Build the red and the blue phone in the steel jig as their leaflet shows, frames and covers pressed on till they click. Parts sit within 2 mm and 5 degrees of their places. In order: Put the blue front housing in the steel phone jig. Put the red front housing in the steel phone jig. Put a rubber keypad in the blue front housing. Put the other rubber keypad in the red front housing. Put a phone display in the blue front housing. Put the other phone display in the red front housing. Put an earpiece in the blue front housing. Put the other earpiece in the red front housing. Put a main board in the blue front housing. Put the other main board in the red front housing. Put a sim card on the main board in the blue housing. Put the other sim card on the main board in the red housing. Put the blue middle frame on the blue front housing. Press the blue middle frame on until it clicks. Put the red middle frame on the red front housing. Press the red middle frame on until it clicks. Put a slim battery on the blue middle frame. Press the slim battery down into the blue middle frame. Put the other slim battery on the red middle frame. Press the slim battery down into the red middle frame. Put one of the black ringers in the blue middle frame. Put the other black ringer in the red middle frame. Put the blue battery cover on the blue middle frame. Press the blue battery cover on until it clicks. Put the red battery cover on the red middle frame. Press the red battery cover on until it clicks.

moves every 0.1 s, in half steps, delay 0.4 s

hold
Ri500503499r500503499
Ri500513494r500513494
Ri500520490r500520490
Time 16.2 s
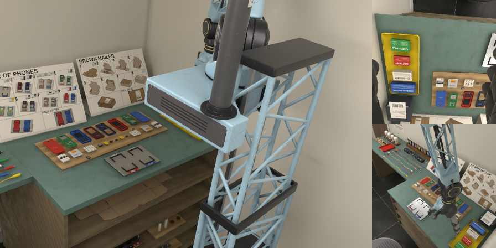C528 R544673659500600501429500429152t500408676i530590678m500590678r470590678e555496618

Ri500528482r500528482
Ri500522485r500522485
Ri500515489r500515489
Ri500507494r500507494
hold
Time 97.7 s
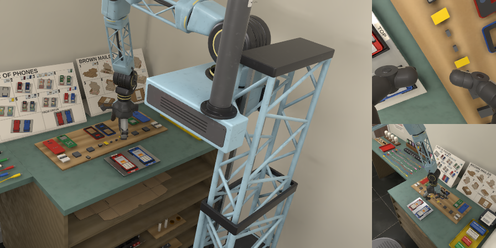C528 R457734648500600499484501599041t500467658i530624657m500531660r470624657e450562599

R506506604504552500500
R505508606504552500500
R506516604504552500500
R504520598504550500500
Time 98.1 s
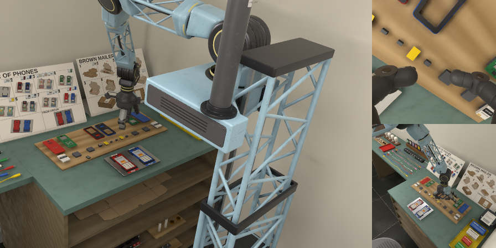C528 R457734670501600500522499598041t500466658i530624657m500531660r470624657e451574601

R502522580504540500500
R503522555504530500500
R502514528502516501500
R500506509
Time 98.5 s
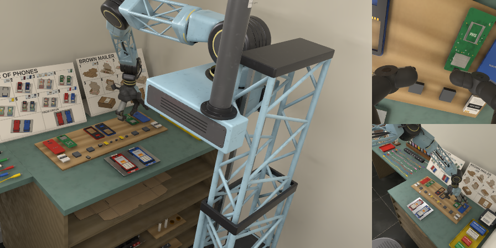C528 R458736691502600502556498583041t500466658i530624657m500531660r470624657e458589608

hold
hold
R501512498e499512493
R503522499
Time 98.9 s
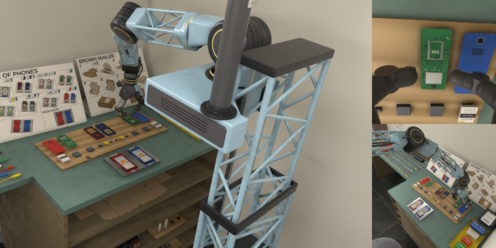C528 R459740701503600502570497571041t500466658i530624657m500531660r470624657e463597611

R503520499
hold
R500504500
R500508500
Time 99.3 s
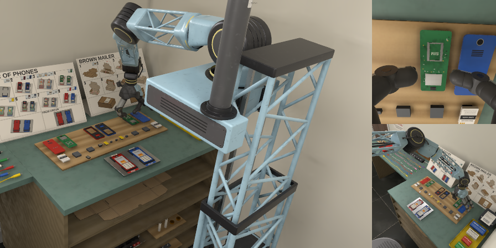C528 R459741701502600502570497571041t500466658i530624657m500531660r470624657e463600610

R500514500
R500514500
R500512500
R500508500
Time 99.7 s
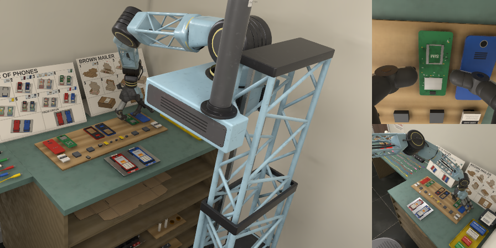C528 R459743701502600502570497571041t500466658i530624657m500531660r470624657e464601611

hold
hold
hold
Rt500504500m500497500
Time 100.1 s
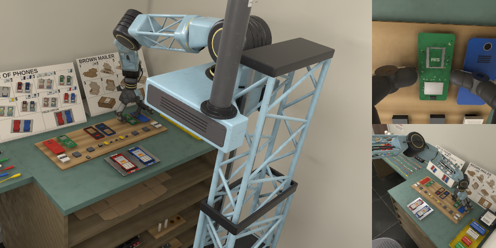C528 R459746701502600502570497571041t500466658i530624657m500531660r470624657e465603611

Rt500504499i500499501m500498499r500499501
Ri500497503r500497503
Rt500502500i500501500m500498500r500500499
Rt500499500i500499501m500499500r500499500
Rt500499500r500499500
